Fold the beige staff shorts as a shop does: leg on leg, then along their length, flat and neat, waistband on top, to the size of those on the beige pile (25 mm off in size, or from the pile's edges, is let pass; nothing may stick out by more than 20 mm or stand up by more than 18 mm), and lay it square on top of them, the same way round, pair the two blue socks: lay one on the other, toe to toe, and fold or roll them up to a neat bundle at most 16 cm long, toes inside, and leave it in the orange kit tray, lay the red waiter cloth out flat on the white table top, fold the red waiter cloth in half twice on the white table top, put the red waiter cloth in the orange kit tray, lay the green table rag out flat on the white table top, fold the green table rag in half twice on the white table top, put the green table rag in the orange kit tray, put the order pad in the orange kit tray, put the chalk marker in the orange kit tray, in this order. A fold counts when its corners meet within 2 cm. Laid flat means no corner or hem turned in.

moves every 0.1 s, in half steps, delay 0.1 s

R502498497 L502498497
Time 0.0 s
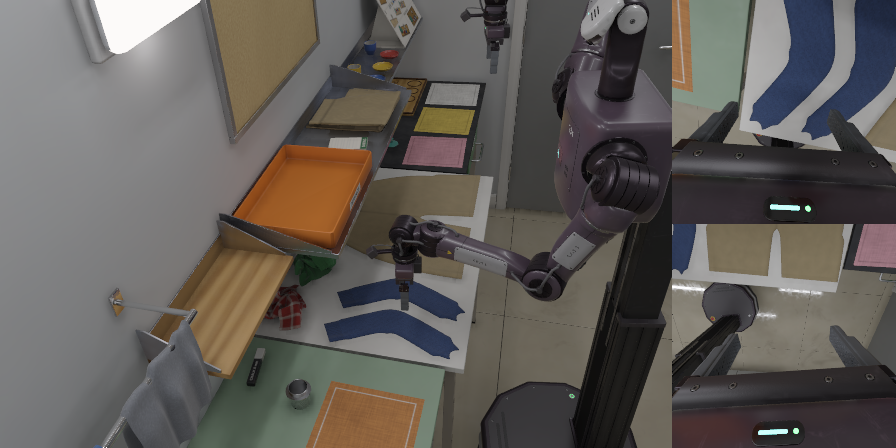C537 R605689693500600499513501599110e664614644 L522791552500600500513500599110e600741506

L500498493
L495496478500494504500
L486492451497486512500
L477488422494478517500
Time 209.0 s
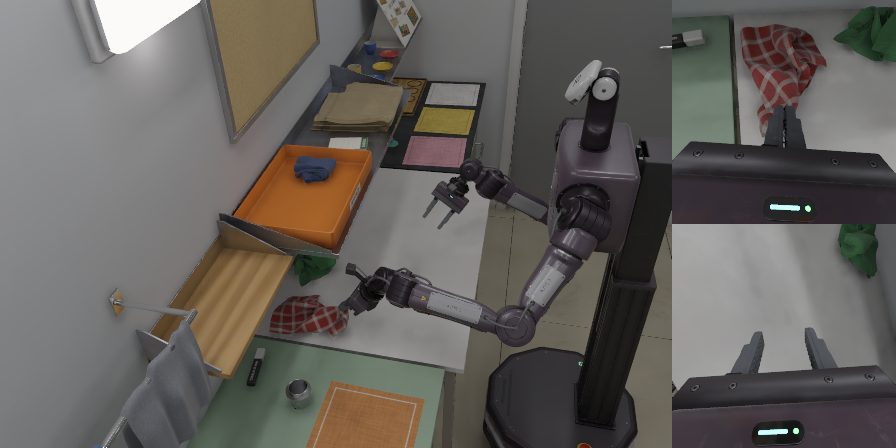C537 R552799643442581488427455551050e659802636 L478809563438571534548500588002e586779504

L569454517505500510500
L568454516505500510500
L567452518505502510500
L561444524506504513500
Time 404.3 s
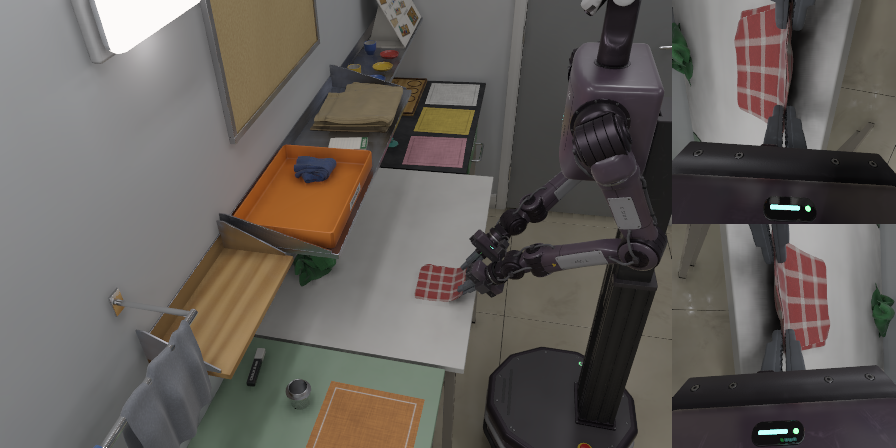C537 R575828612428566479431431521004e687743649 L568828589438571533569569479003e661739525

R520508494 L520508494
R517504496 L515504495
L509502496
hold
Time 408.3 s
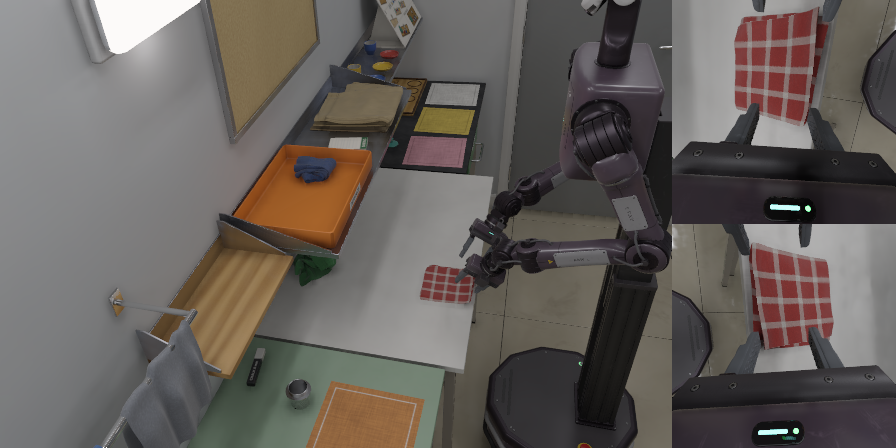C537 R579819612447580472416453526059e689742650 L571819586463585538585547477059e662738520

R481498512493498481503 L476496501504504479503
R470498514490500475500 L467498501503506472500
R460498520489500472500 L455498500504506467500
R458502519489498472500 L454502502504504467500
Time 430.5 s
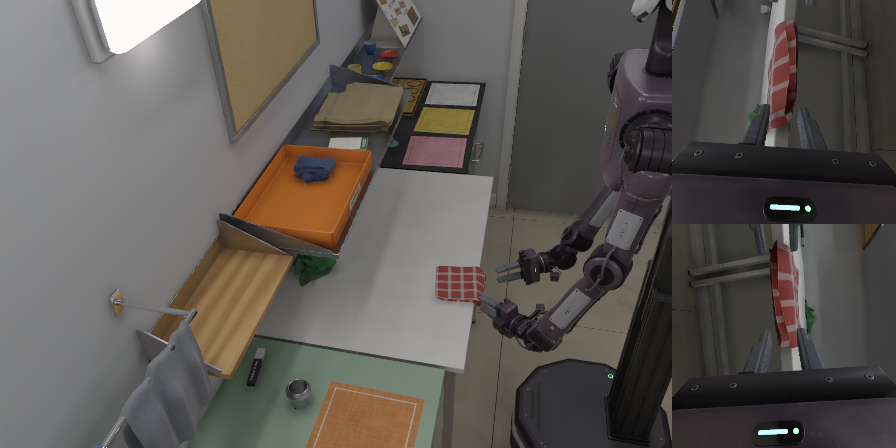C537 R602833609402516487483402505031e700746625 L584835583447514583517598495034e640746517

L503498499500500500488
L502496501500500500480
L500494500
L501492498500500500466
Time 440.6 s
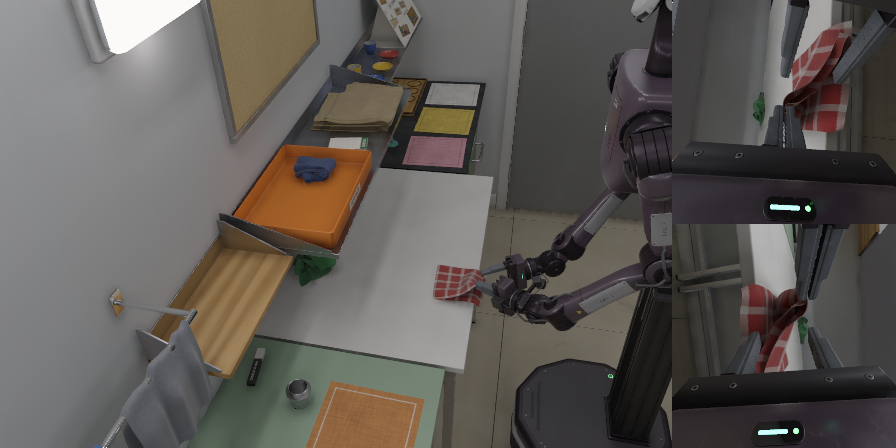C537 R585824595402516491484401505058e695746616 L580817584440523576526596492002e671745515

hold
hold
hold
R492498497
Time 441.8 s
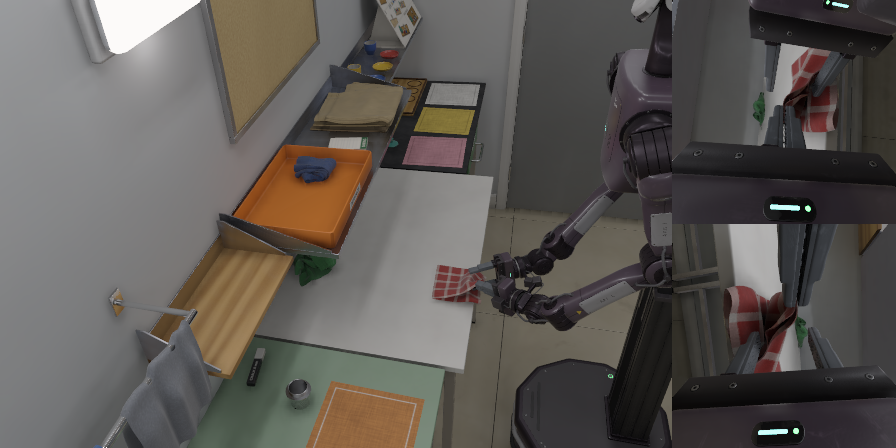C537 R577821595402516491483402505058e690746616 L580817584440523576526596492002e671745515

R509482515
R508488510
L503500499
R500498500
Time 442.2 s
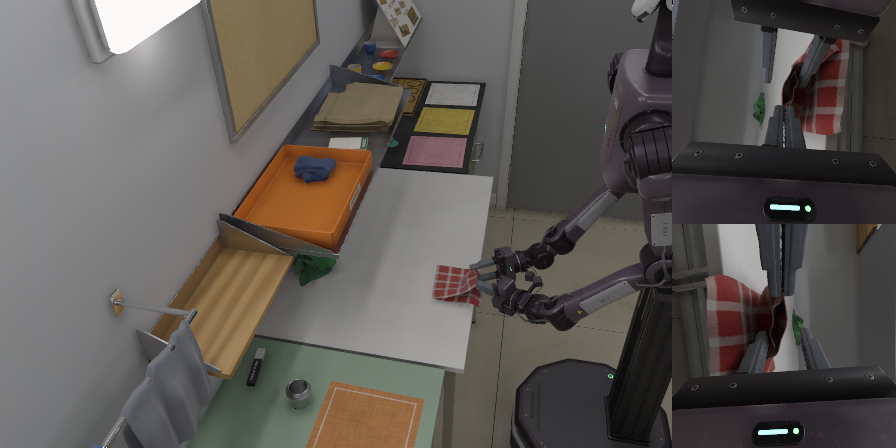C537 R578818597402516491483402505040e695746617 L580817584440523577526596492002e671745515

hold
hold
hold
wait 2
Re497502512
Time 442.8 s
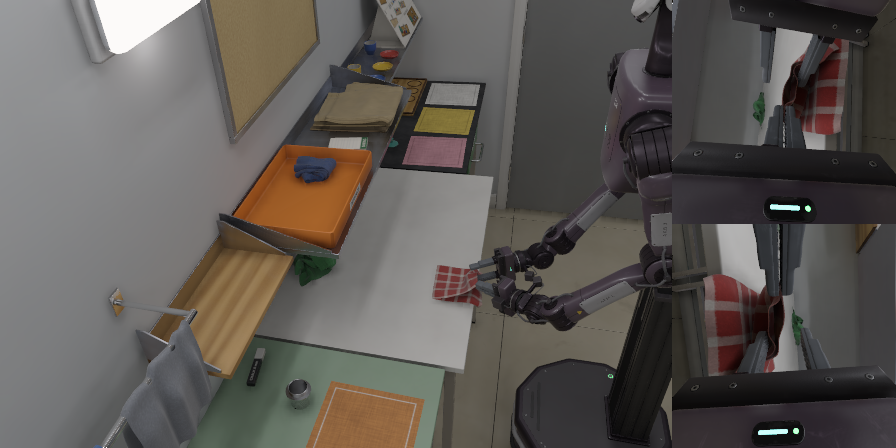C537 R578818597402516491483402505040e695746617 L580817584440523576526596492002e671745515

Re494504525
Re491504530
Re488504528
Re485504528 L502498501
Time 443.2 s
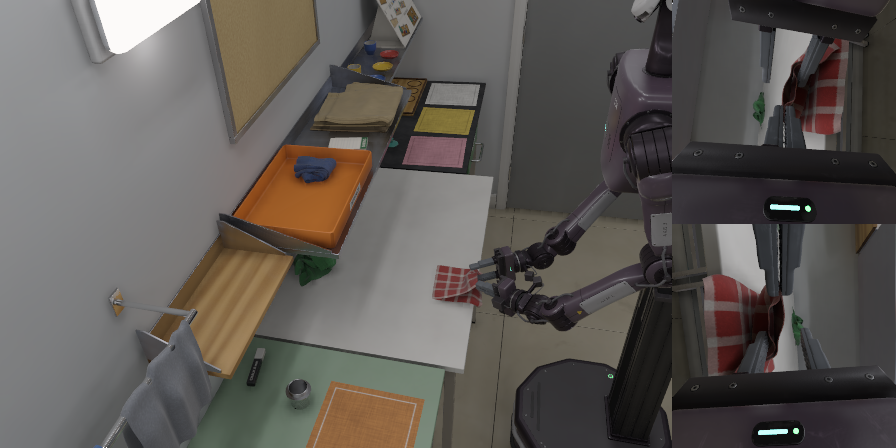C537 R578818597402516490483402505040e694747622 L580817584440523576526596492002e671745515

R502498501500504500500e485502517
R501498506503514499500e491500488
R502496508503524499500
R505496510503528499500
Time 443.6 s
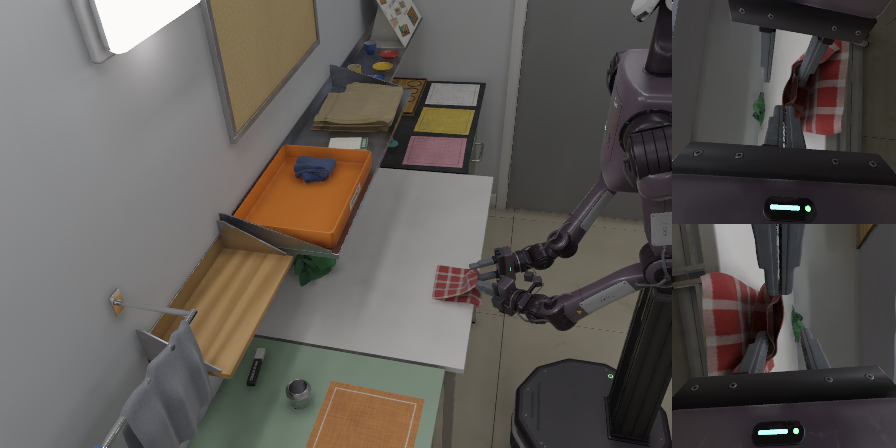C537 R577818598401516495483401505040e691747624 L580817584440523576526596492002e671745515

R506496513506526499500
R504496517505522496500
R505496522501518494500
R507494523500512496500
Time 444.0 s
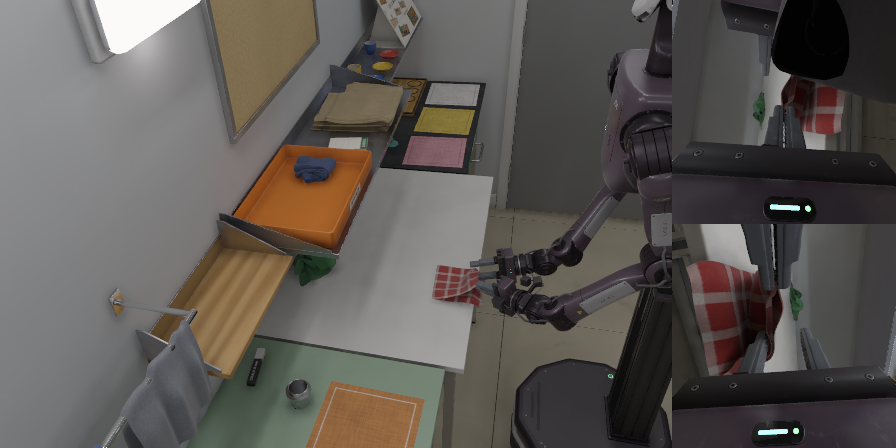C537 R578817601403518514482402505040e691746615 L580817584440523577526596492002e671745515

R506494520499506497500
R504496512
hold
hold
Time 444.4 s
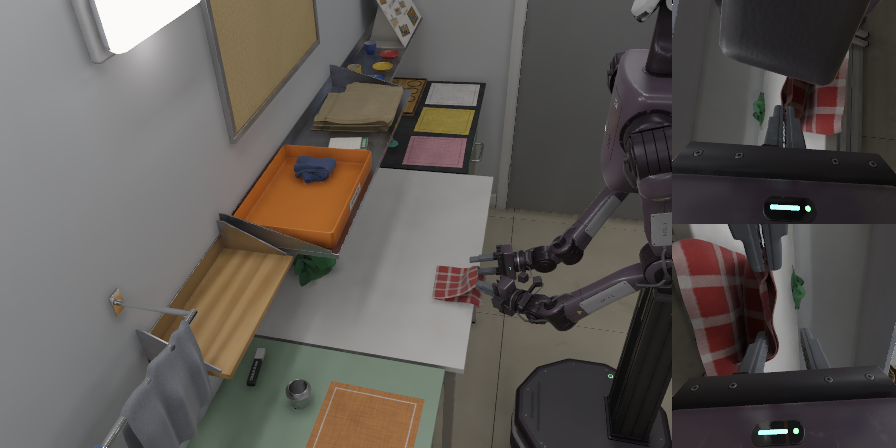C537 R579817605404521520480402506040e693746615 L580817584440523577526596492002e671745515

hold
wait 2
R502498508
R502498515500500500496
R503500521499500497500
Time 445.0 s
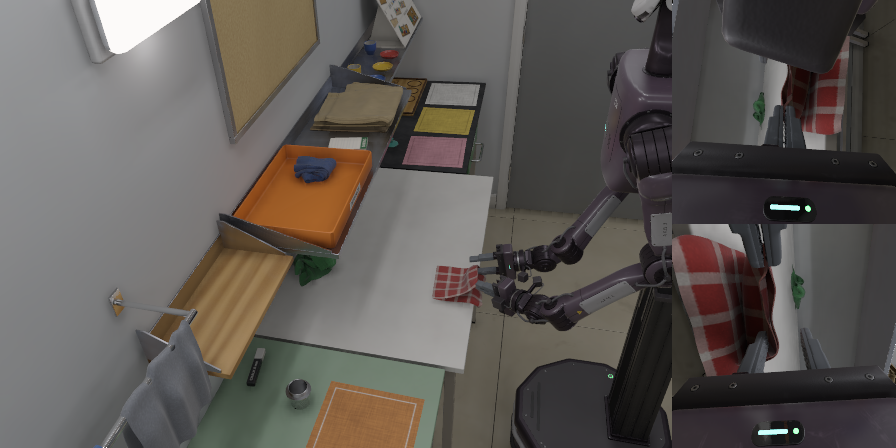C537 R579816606404521520480402506040e693746615 L580817584440523577526596492002e671745515

R503502521499498497494
R505502519498496496500
R504500517498494496500
hold
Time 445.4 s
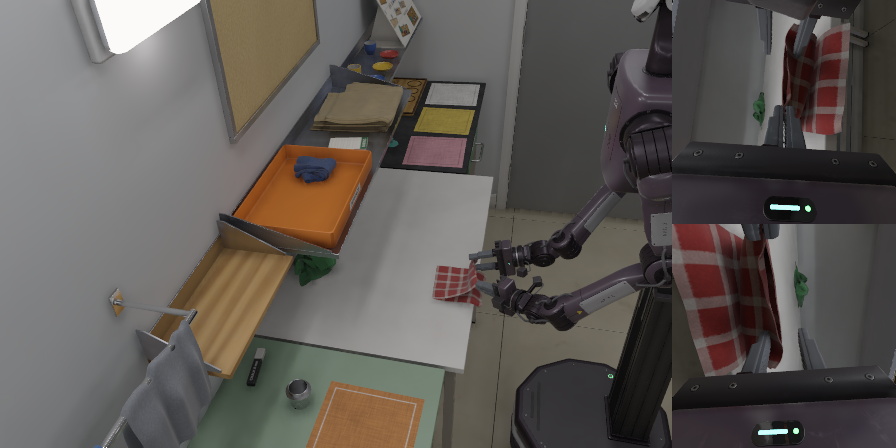C537 R579817610404523517477403507034e695746619 L580817584440523577526596492002e671745515

R502498504
hold
hold
hold
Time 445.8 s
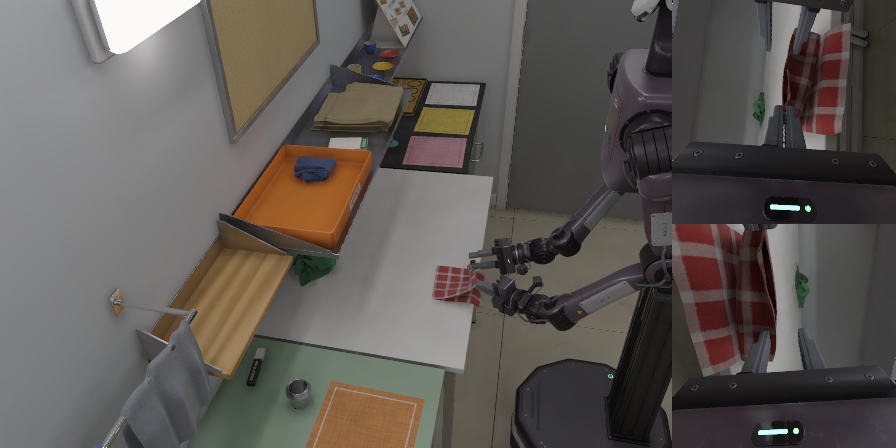C537 R580817611404524516477403507034e696746621 L580817584440523576526596492002e671745515

hold
R499502502495498485503
R496504502490496470500
R497504501488496467500
R499506502488496467500
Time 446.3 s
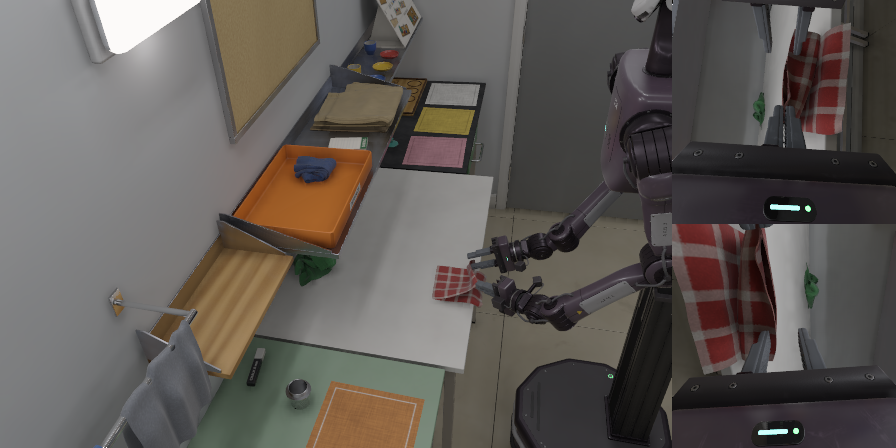C537 R579818611407535514466406510037e698746624 L580817584440523577526596492002e671745515

R498508503488496467500
R496508502486496465500
R496508502486496465500
R499510502488496467496
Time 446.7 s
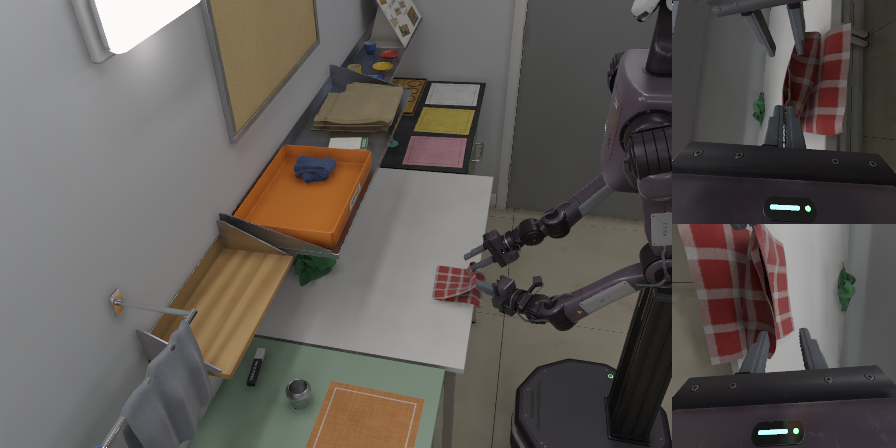C537 R578820611419559507443420517037e699746628 L580817584440523576526596492002e671745515

R502510501488496467500
R501508503487498468500
R502506501492498479500
hold
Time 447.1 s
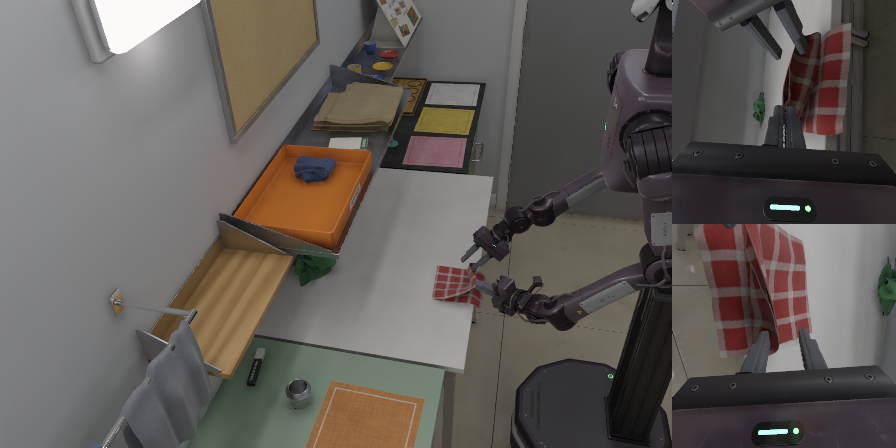C537 R578822612436577498425438523033e695747629 L580817584440523576526596492002e671745515

hold
hold
hold
hold
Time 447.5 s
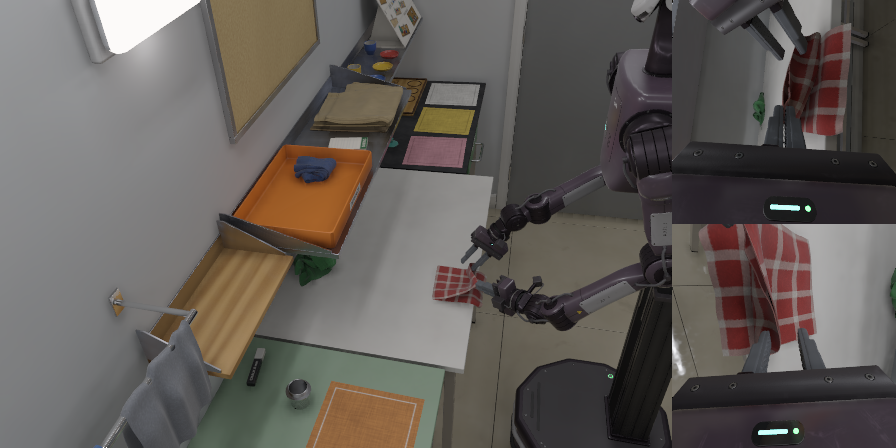C537 R578822612439579497422441523033e694747629 L580817584440523576526596492002e671745515

R506496499
R509494496
R514494497
R515496495
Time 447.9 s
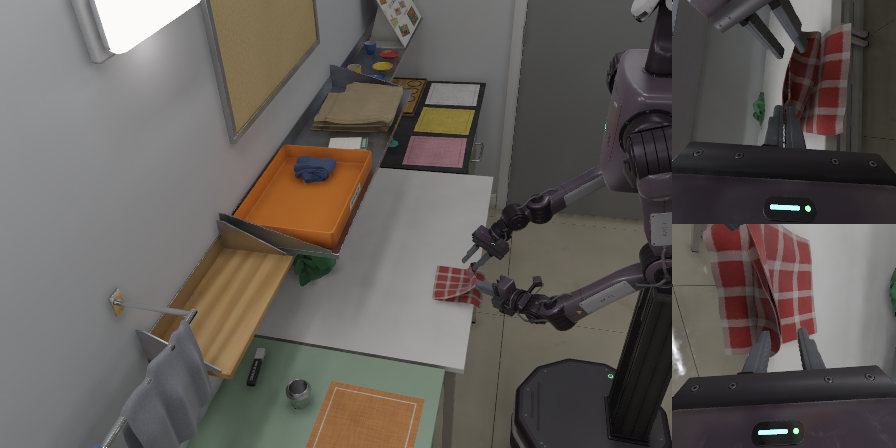C537 R579822612439579497422441523033e695747629 L580817584440523576526596492002e671745515

R515500495
R514502497
hold
hold
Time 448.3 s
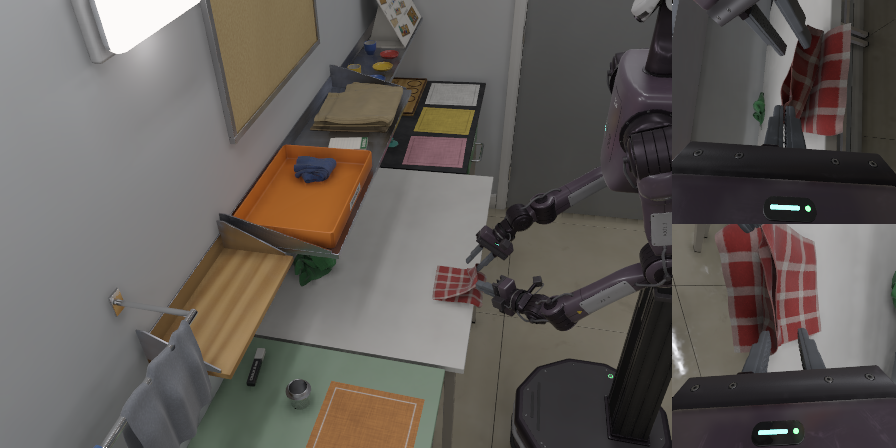C537 R582822611439579497422441523033e698746629 L580817584440523576526596492002e671745515

hold
R500500500496502488500 L495498504496498491500
R499500502492502474503 L487498506493498481500
R498500503490500470500 L481498507488496474500
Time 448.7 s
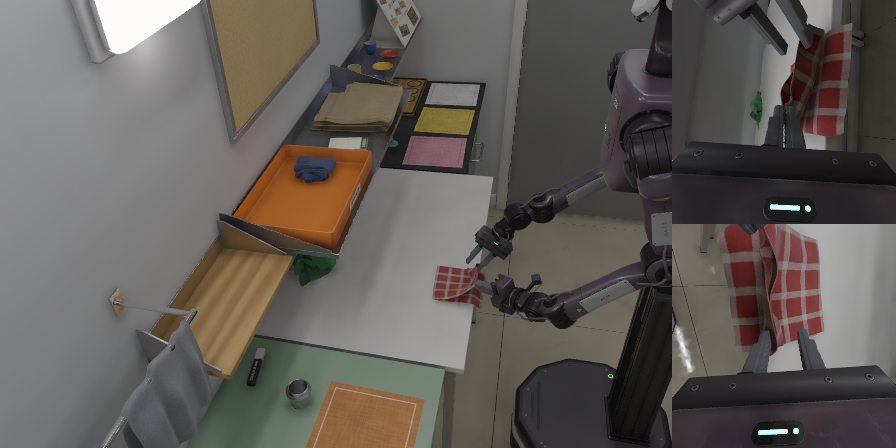C537 R581822611444583496419447525033e697746629 L579816585440527576531595491002e671745515

R500502504491500469505 L479498508487494471500
R500502504491500469500 L479496508487492471500
R500502504492500471500 L482496506489494472500
R500500500494500482500 L491496504493496484500
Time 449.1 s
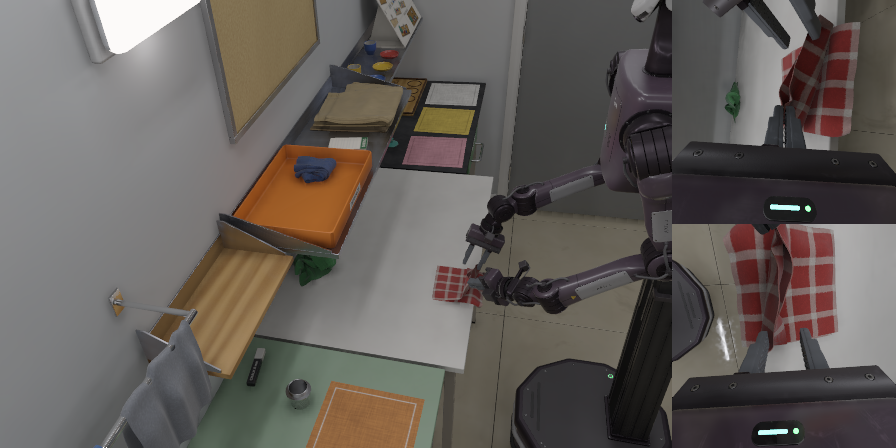C537 R580823612465593489409469528038e688747626 L574816586445546570551585484002e674744519

hold
L503498499500500500500
hold
hold
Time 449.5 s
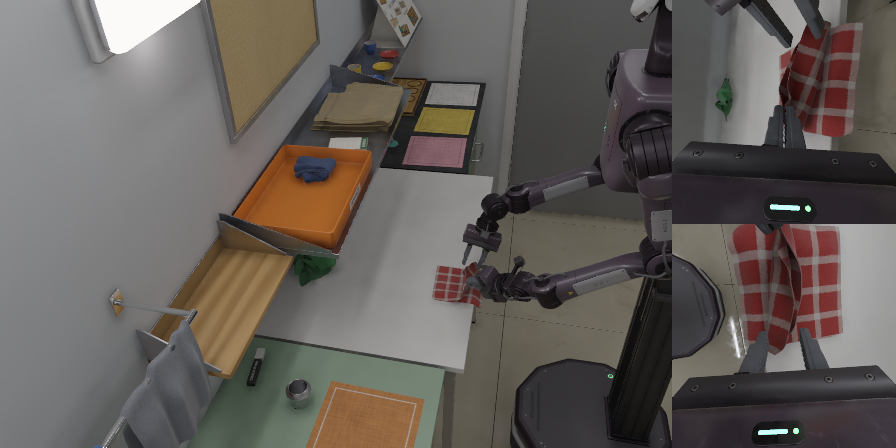C537 R580823612470595488408474528038e685747624 L573816586446550568555582483002e674744520

hold
R496502495502500497505
R491504492506502494500
R493506493
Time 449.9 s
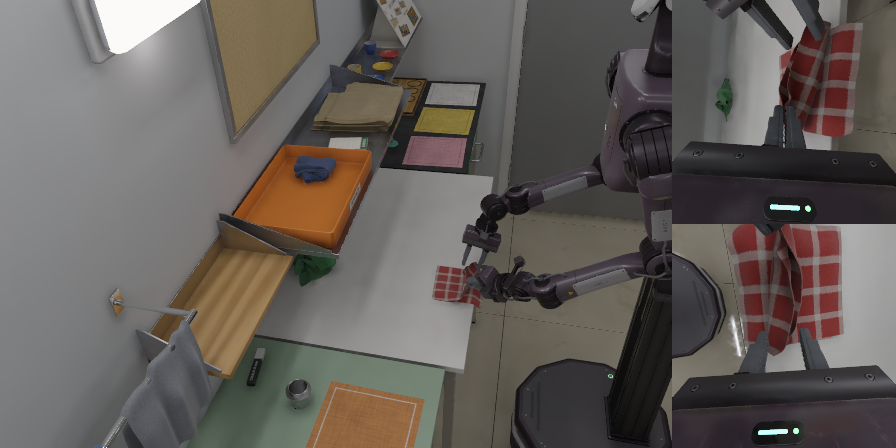C537 R580823611471595489407475528038e683747624 L573816587446549568555582483002e673744520

R498510496
R499510497
R499510497
hold
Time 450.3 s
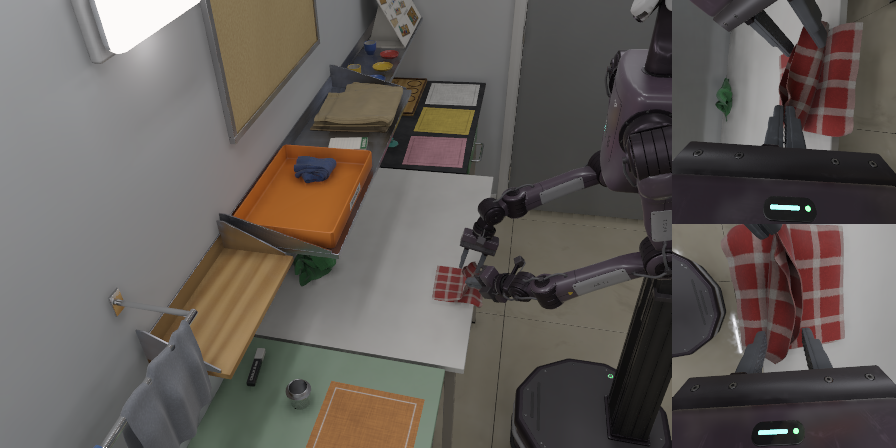C537 R579826610472596491407476528043e681747625 L573816586446549568555582483002e673744520

R500502500
R500500500
hold
hold
hold
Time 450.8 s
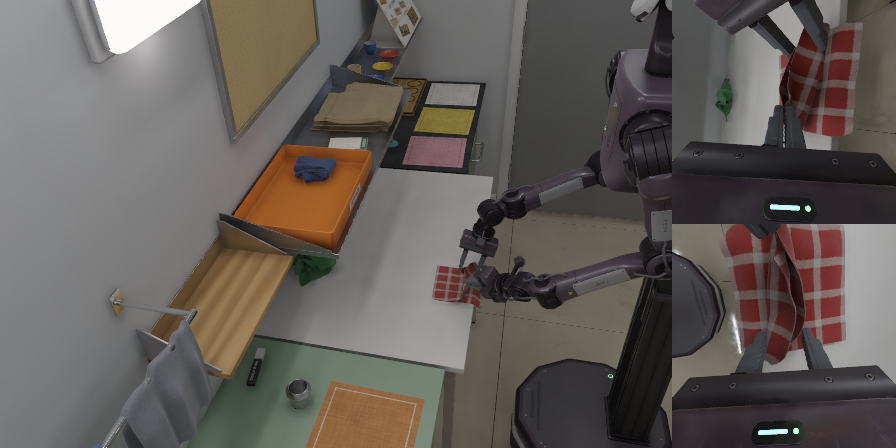C537 R578826610472596491407476528043e680747625 L573816586446549568555582483002e673744520

R498500496
R494500494500500500493
R494500494
R497500493
hold
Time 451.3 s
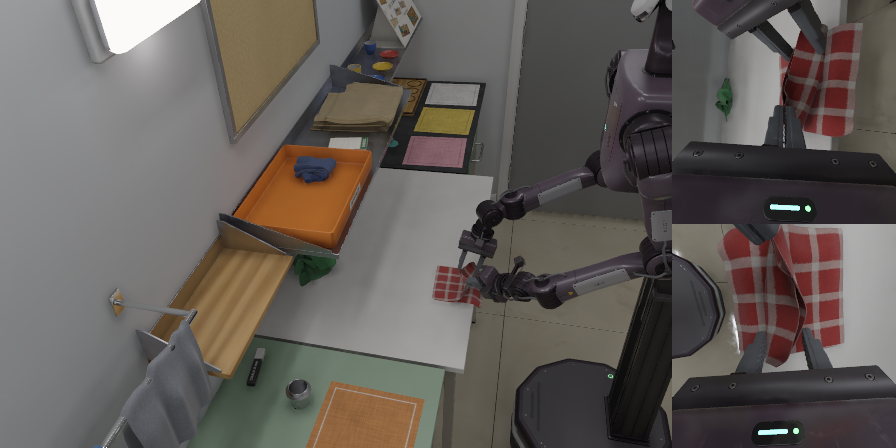C537 R577827609472596491407476528043e678747625 L573816586446549568555582483002e673744520

hold
hold
R502500501500500500490
R502500501500500500490
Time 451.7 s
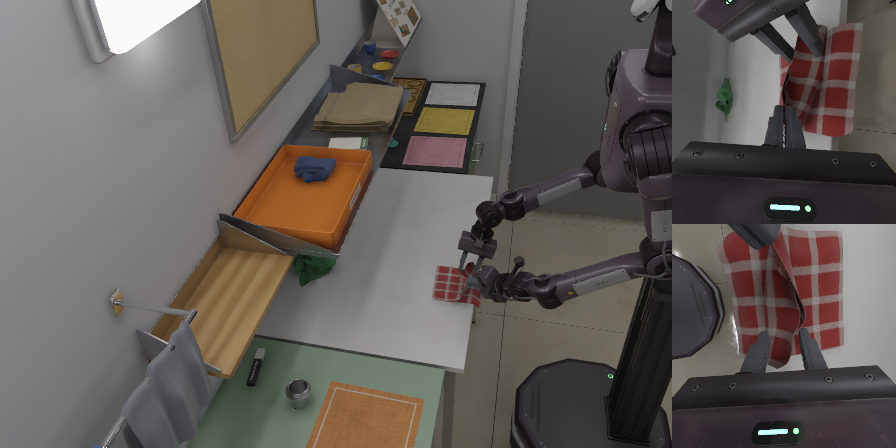C537 R577827609472596491407476528036e678747625 L573816586446549568555582483002e673744520

R501498498500500500497
R503498499
hold
hold
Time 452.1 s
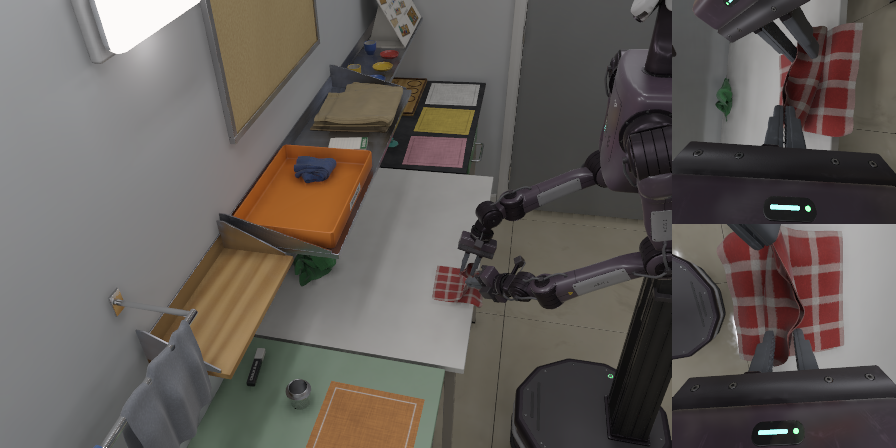C537 R577827609472596491407476528023e678747625 L573816586446549568555582483002e673744520

R502498501500500500490
hold
hold
R501500498
R501500498500500500494
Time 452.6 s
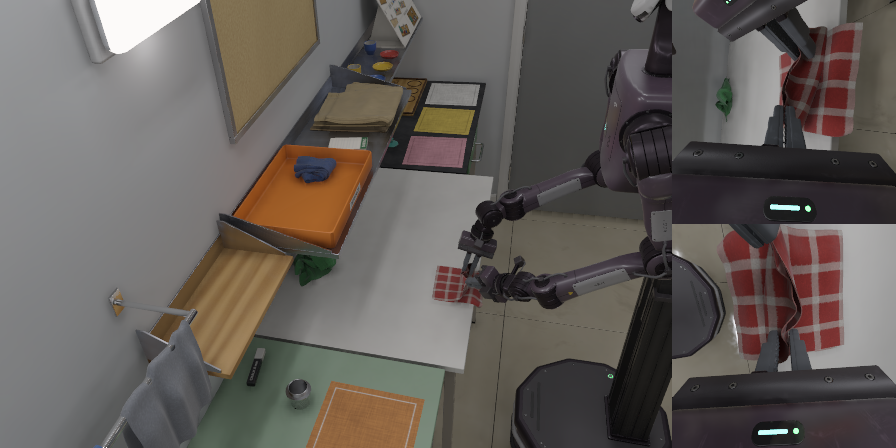C537 R577827609472596491407476528013e678747625 L573816586446549568555582483002e673744520

R501498498500500500494
R503498499500500500495
hold
hold
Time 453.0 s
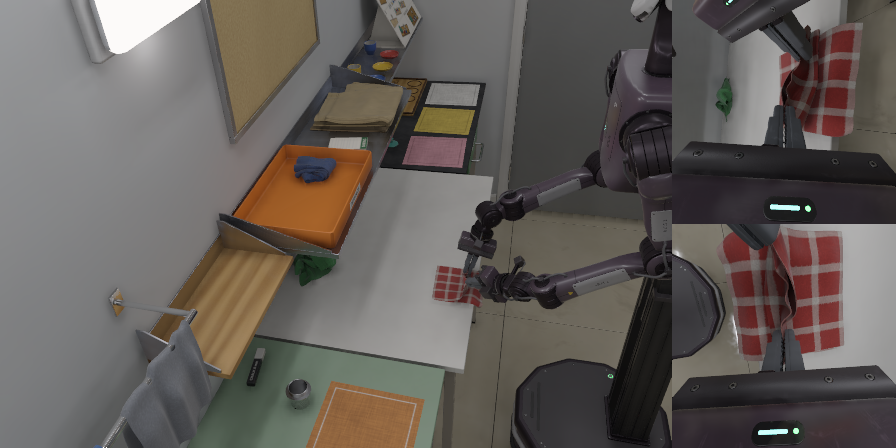C537 R577827609472596491407476528003e678747624 L573816586446549568555582483002e673744520

hold
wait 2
R496484502505500503500 L497492501499502494500
R493468503510502504500 L490484501497502489500
R492462502512504503500 L487482502498502487500e489504510
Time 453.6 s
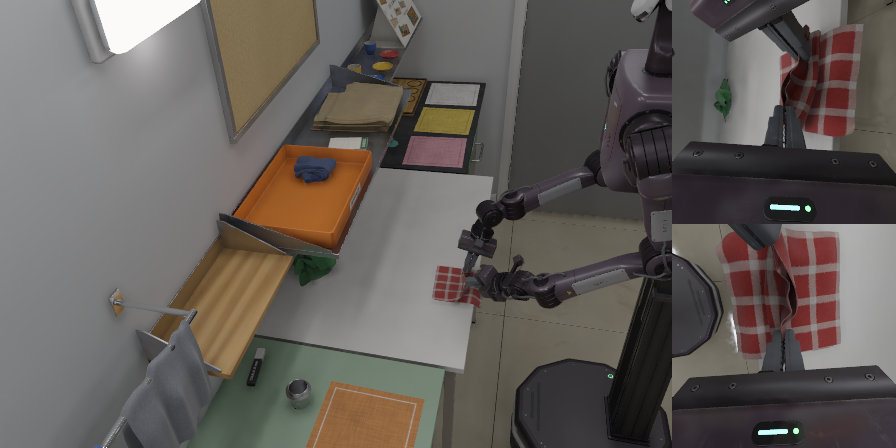C537 R576825609471595493407474528003e678747625 L572815587448551569557581483002e673744520

R492462502514504504500 L486480503497502489500
R485458505513504506500 L481474505497502486500
R478452510512504507500 L474466505498502485500
R475452510514504508500e476496520 L471466505498502485500
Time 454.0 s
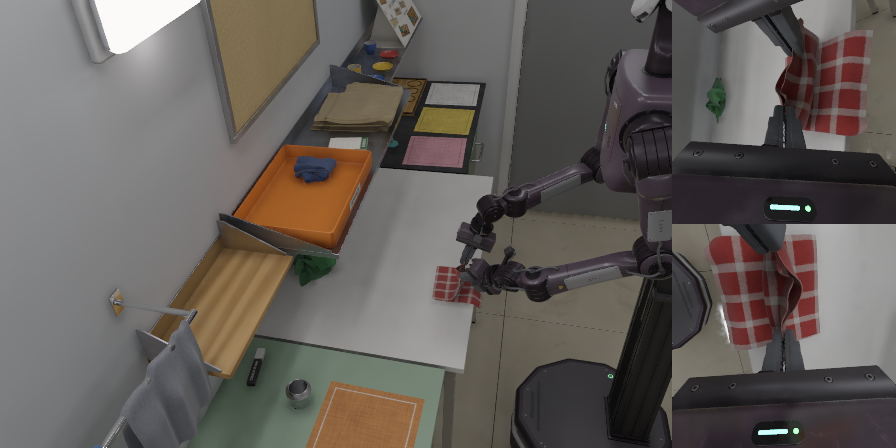C537 R573816610468595503409468528003e677747630 L568810587455557568564574480002e670745522

R474452508514504508500e472494523 L471464505496502483500
R474454508514504508500 L472464506496502483500
R475456510513504510500 L471464508498502485500
R476458509511504512500 L471464508498500485500
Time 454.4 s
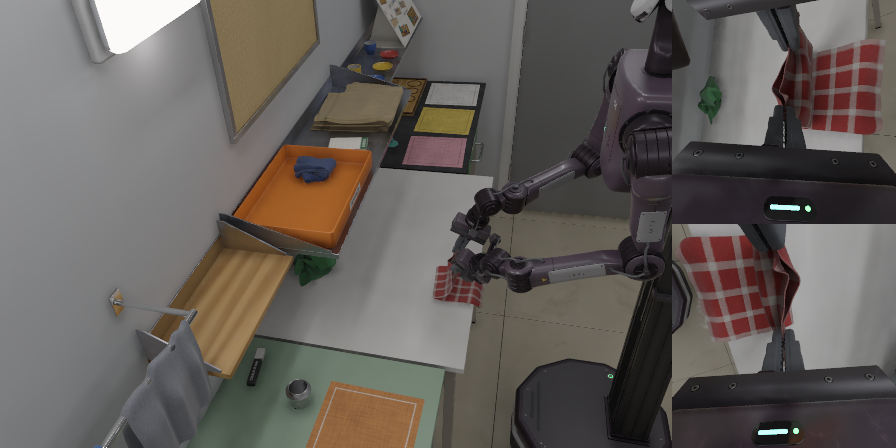C537 R567806612462591514412460527003e672746636 L561802589463564567572565478002e663747523

R477462507511502509500 L475466506497500486500
R485476505507502507500 L486480503498502492500
L497494501
L503498499
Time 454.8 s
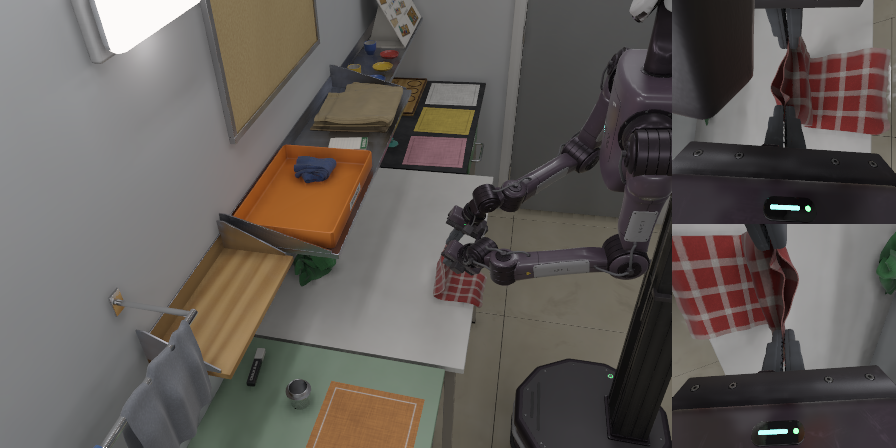C537 R562799613457588521416453526003e666744642 L556797590469568566577559476002e654747525

hold
hold
hold
hold
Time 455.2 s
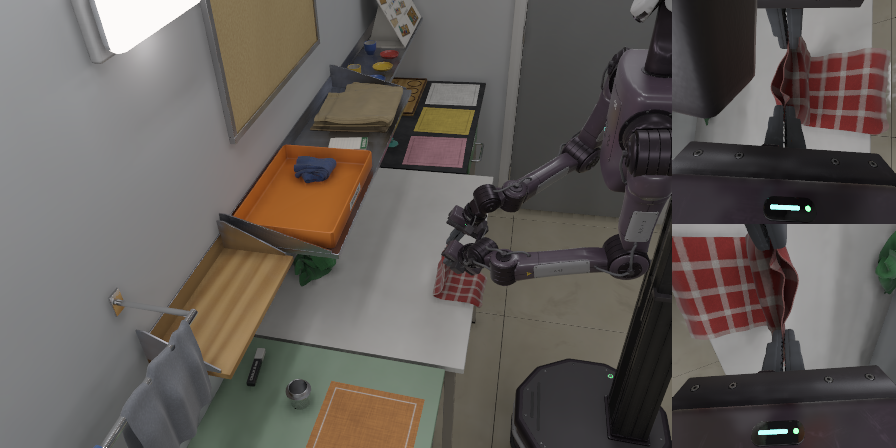C537 R563799613457588521416453526003e666744642 L557797590469568567577559476002e654747525

L501498503
hold
hold
hold
R496480500501500506500 L496482502499500497500
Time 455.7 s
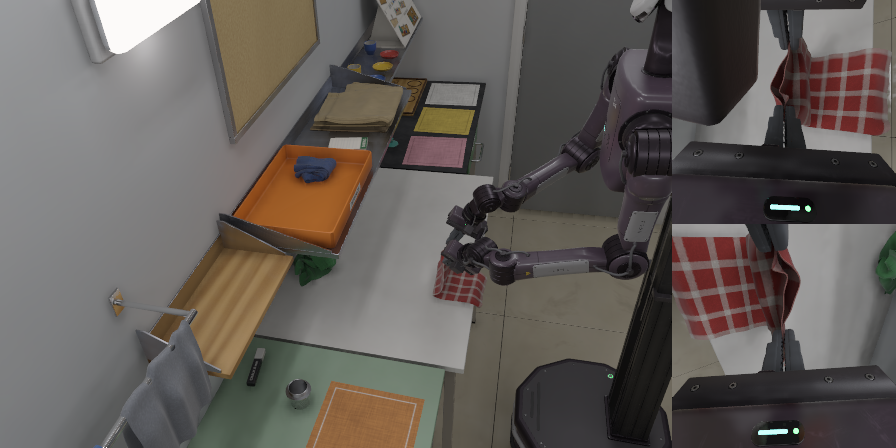C537 R563799613457588521416453526003e666744642 L556797590469568567577559476002e654747526

R490460501504500512500 L491464504e483498516
R492446502506500518500 L493450503e489498517
R499438502506500520500 L502442501501500503500e499500513
R510434499506500518500 L511434497502500508500e512500507
